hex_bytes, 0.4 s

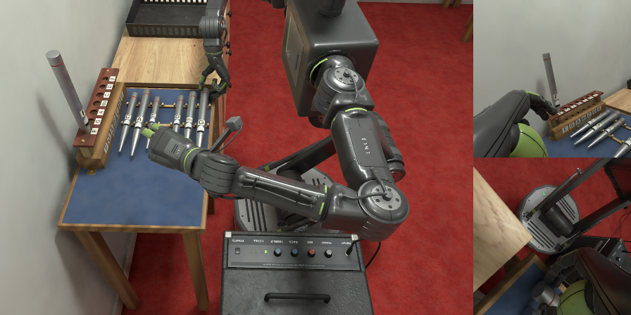R -89 883 990, -54 79 -30, 83 56 -1, 29, tips 15 25 124, 24 69 125, 6 69 125, -10 40 66, -21 39 59. L -146 667 570, -21 76 61, 85 45 -27, 69, tips 15 -5 124, 24 -88 126, 6 -89 125, -10 -40 66, -21 -39 60. Base. Camera 1717, 1 79 62, 100 -1 0

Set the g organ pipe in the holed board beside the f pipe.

8017F886B800800800AF58008008007FE8157FD8008008008008008008008008007FC7FD802800800800489800800800800800800800800800800800800800800800800800800
